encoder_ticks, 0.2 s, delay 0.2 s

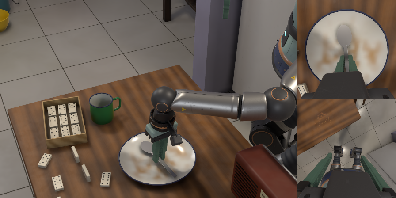R joints 117 6 -83 89 -63 99 -93, 346 34 287, 0 0 -100, 0 -100 0, 80. L joints 62 61 -60 66 80 -85 -47, 495 479 23, 7 -7 -99, -75 -67 -1, 10. Torso joints 259. Camera 332 1466 1007, 15 -78 -61, -98 -18 -1
3376,2119,1101,3063,1329,3177,987,80,2749,2745,1368,2796,2960,1085,1509,10,259

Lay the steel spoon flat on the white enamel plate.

3377,2119,1101,3063,1329,3177,988,80,2751,2741,1368,2787,2963,1081,1503,24,259
